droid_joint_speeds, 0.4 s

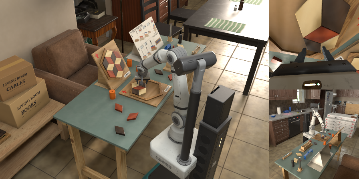R joints 9 10 121 -30 32 61, 528 -137 44, 30 -31 -90, 73 69 0, 57. Torso joints 302. Base. Camera -551 1069 1179, 56 -58 -60, -72 -69 0

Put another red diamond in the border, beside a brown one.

[0.00, -0.03, -0.02, 0.04, 0.04, -0.04, 0.41, 0.000, 0.000, 0.000, 0.000]
